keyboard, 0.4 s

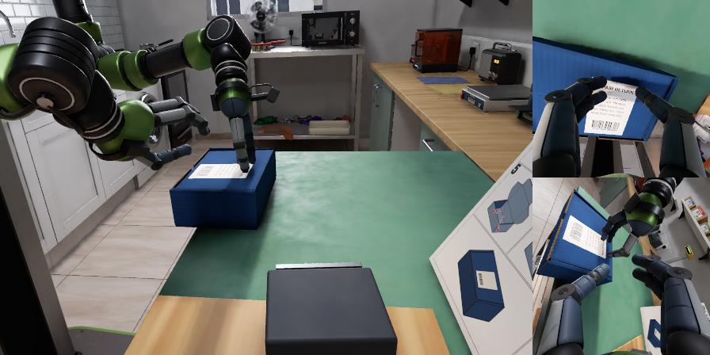R -129 169 584, 59 33 74, 57 -82 -9, 30, tips 0 -24 145, 12 23 147, -12 23 147. L -53 252 698, 11 99 -12, 0 -12 -99, 39, tips 0 29 146, 12 -28 146, -12 -28 146. Base. Camera 351, -2 38 92, 100 5 0

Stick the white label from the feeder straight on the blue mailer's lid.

L> a1 f7 w1 i4 e1 j2
